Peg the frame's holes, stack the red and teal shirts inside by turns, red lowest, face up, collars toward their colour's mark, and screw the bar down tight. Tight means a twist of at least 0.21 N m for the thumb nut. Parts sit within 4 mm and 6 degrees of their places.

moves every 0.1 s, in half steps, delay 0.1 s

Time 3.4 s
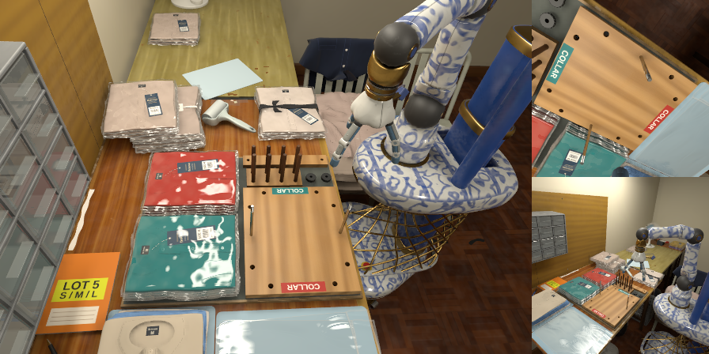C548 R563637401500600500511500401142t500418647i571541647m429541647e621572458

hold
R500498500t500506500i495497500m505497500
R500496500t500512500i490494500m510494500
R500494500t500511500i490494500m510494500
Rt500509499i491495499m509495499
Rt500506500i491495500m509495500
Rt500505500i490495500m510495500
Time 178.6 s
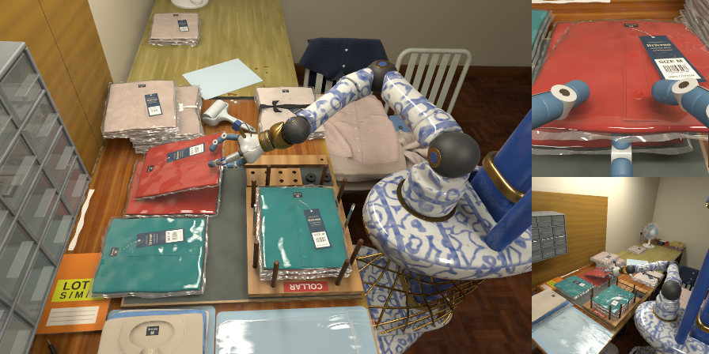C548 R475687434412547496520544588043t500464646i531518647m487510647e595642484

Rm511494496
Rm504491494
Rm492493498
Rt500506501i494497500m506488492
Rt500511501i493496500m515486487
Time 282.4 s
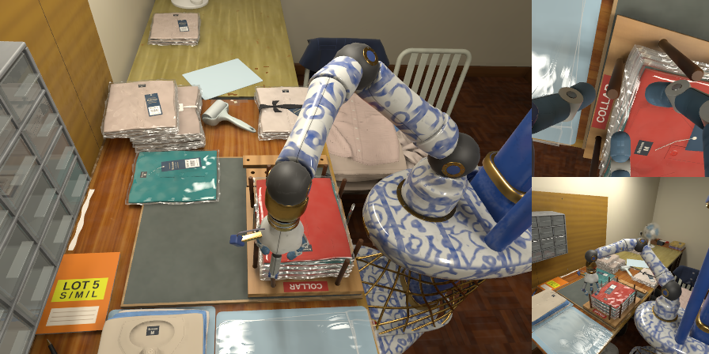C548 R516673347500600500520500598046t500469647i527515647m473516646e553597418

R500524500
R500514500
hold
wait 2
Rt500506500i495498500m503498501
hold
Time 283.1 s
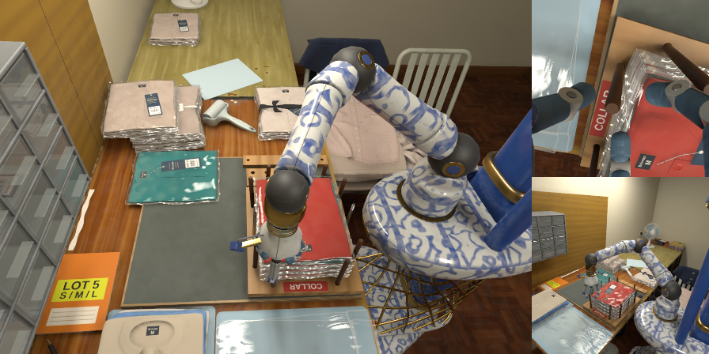C548 R516677347500600500520500598046t500469647i527515647m473516646e552598418

Rt500506500i495498500m504498500
Rt500506500i496497500m505497500
Rt500506500i496497500m505497500
Rt500506500i496497500m505497500
Rt500506500i495497500m505497500
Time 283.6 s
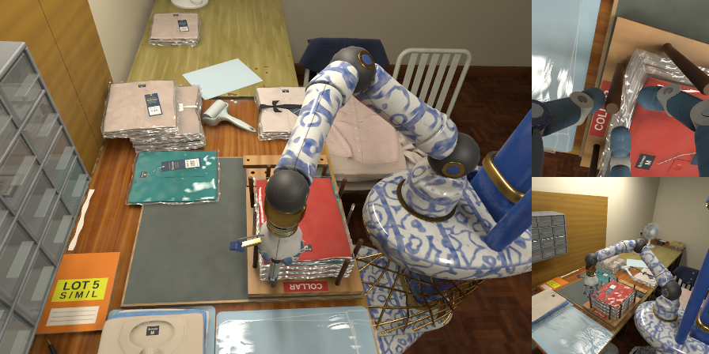C548 R516677347500600500520500598031t500479647i521512647m479513647e552598418

Rt500506500i495497500m505497500
Rt500506500i495497500m505497500
Rt500506500i495497500m505497500
Rt500506500i495497500m505497500
Rt500501499i499500499m505497499
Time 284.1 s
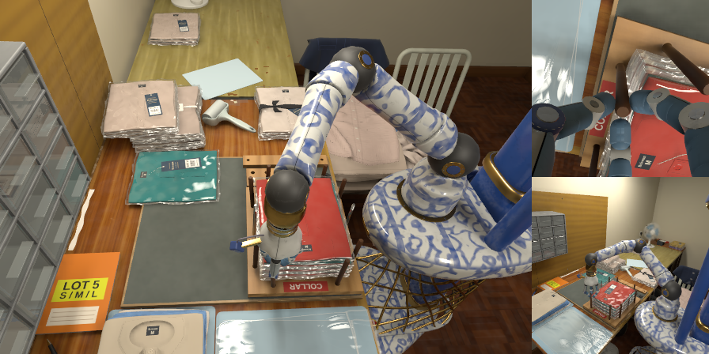C548 R516677347500600500520500598016t500487647i515508647m485509647e552598418

Rm505497499
Ri500499499m505497500
hold
Rm504497500
Rt500502499i497498498m502499498
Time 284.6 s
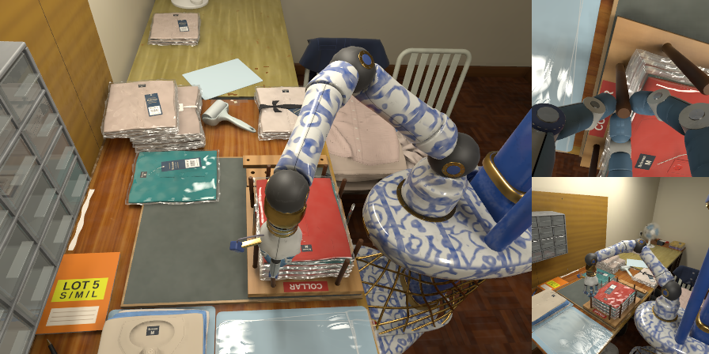C548 R516677347500600500520500598009t500488647i514509647m492505647e552598418

Rt500505498i493495497m506497496
Rt500508496i489493494m509495494
Rt500509496i489493494m509495494
hold
Rm508496495
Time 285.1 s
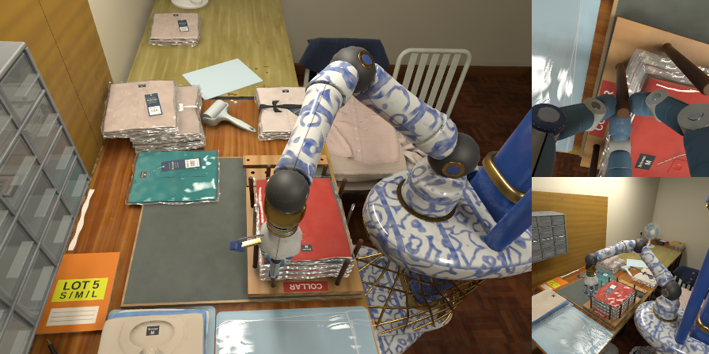C548 R516677347500600500520500598005t500489646i513508646m495502645e552598418

hold
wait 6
R504500499m507497496
R506500500
R508500501
R508500501
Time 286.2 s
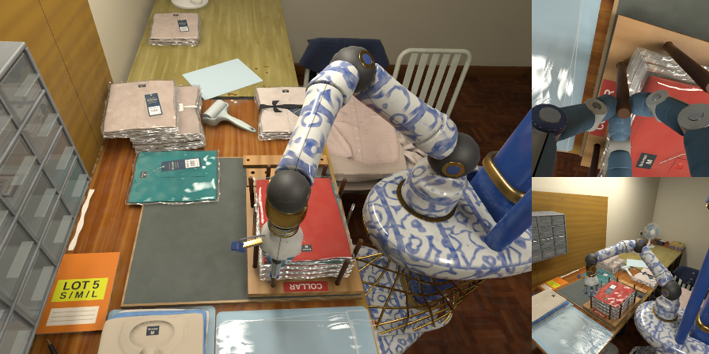C548 R517677347500600500520500598005t500489646i513509646m495502645e552598418

hold
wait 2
Rt500504498i495496497m504499498
R500498500t500499500i499500500m501500500
Ri501500500m499500500
Rt500498500i501501500m498501500
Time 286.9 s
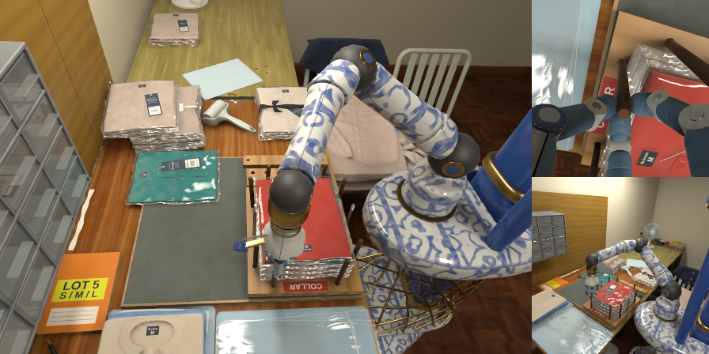C548 R518677347500600500520500598005t500489646i513509646m495503646e552598418

Rt500498500i502501500
Rt500498500i502501500m497502500
Rt500492500i507503500m489507500
Rt500487500i512506500m484510501
Rt500485500i513506500m483510501
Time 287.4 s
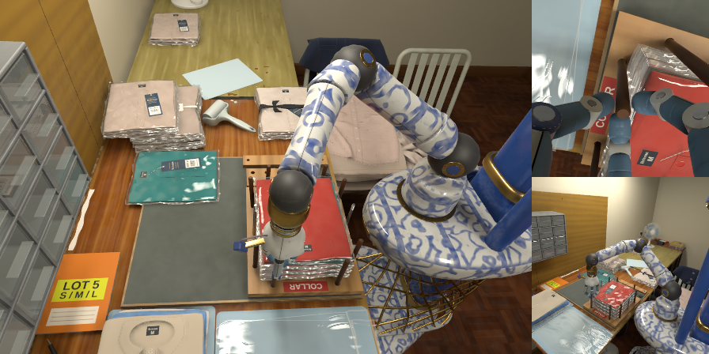C548 R518677347500600500520500598015t500484646i516511647m490505646e552598418

Ri508504500
Ri503501500
hold
Ri499499500m499501500
hold
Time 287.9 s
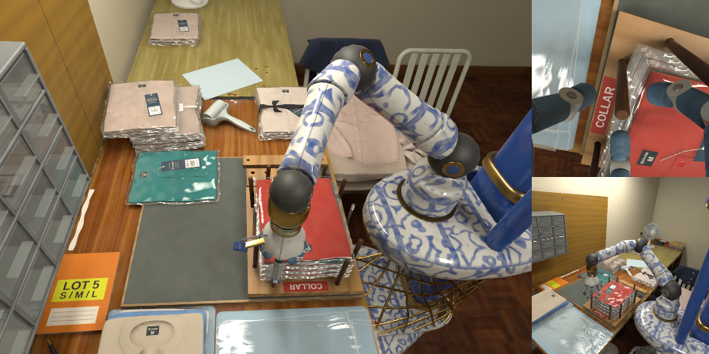C548 R518677347500600500520500598045t500470646i528516647m474515647e552598418

R500482500e502498505
R500450500e511486506
R495438521e519478519
R486450561e525480545
R473470597e528490567
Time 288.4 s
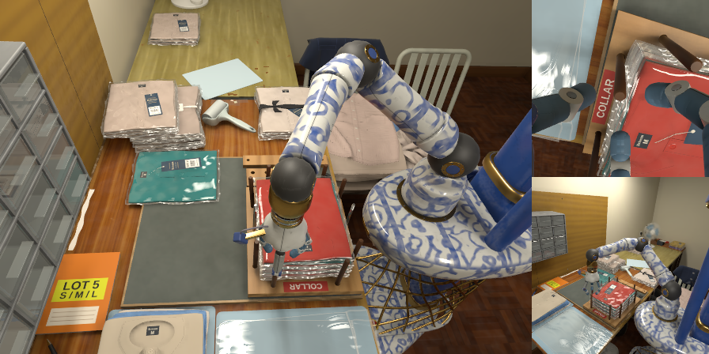C548 R517668348499600500520500598045t500469646i527515647m473515647e555595420

R467488615
R466498624
R465502627
R465502627
R465500627
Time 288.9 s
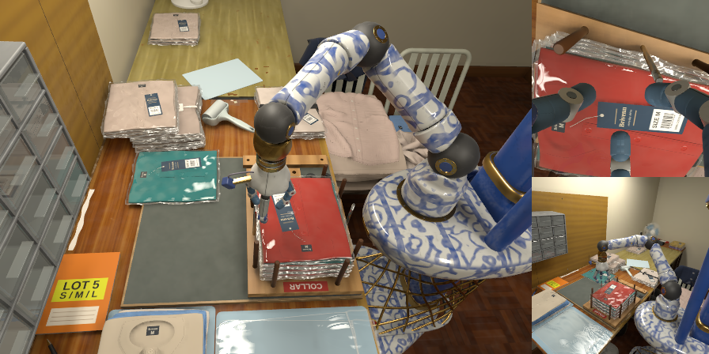C548 R509665379500600500520500598045t500469646i527515647m473516647e563594440

R467510614e524520555
R476532587e511528542
R486538552
R494520523
hold
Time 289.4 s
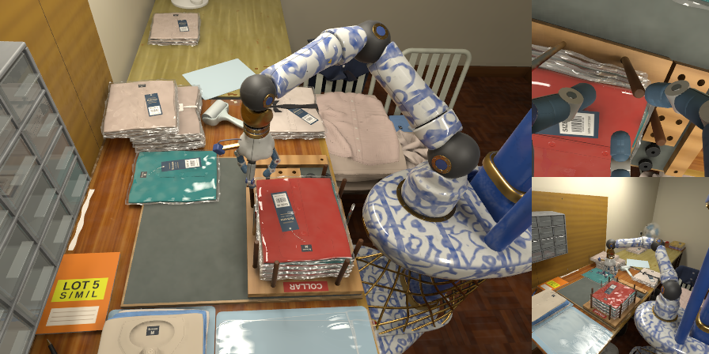C548 R503669405500600500520500598045t500469646i527515647m473516647e569600453

hold
hold
hold
hold
R499498497
hold
